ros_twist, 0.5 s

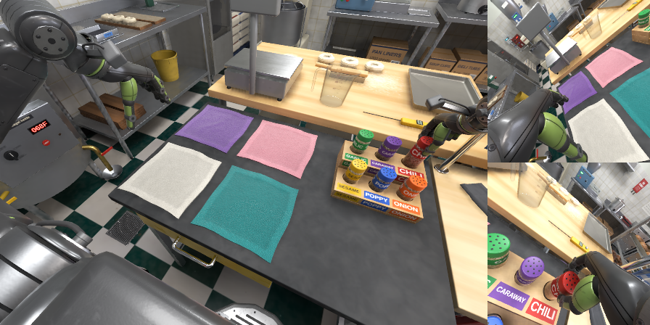R 714 -260 997, 1 0 -100, 100 -1 1, 37, tips 15 19 124, 24 71 126, 6 71 125, -10 43 56, -22 41 51. L 380 416 1128, 0 0 -100, -100 0 0, 96, tips 15 12 123, 21 -106 124, 4 -106 125, -13 -107 122, -28 -104 102. Base. Head 25 48. Camera 95 35 1412, 60 28 -75, 42 -91 0

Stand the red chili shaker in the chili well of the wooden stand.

right_twist: {linear: {x: 0.001, y: -0.001, z: -0.025}, angular: {x: 0.00, y: 0.00, z: 0.00}}
right_gripper: {position: 0.022}
right_thumb: {thumb_x: 0.003, thumb_y: 0.000, thumb_z: 0.000}
right_index: {index_x: 0.000, index_y: 0.000, index_z: 0.000}
right_middle: {middle_x: 0.000, middle_y: 0.000, middle_z: 0.000}
right_ring: {ring_x: 0.000, ring_y: 0.000, ring_z: 0.000}
right_little: {little_x: 0.000, little_y: 0.000, little_z: 0.000}
left_twist: {linear: {x: 0.000, y: 0.000, z: 0.000}, angular: {x: 0.00, y: 0.00, z: 0.00}}
left_gripper: {position: 0.096}
left_thumb: {thumb_x: 0.000, thumb_y: 0.000, thumb_z: 0.000}
left_index: {index_x: 0.000, index_y: 0.000, index_z: 0.000}
left_middle: {middle_x: 0.000, middle_y: 0.000, middle_z: 0.000}
left_ring: {ring_x: 0.000, ring_y: 0.000, ring_z: 0.000}
left_little: {little_x: 0.000, little_y: 0.000, little_z: 0.000}
cmd_vel: {linear: {x: 0.000, y: 0.000}, angular: {z: 0.000}}
head: {pan: 0.00, tilt: 0.00}
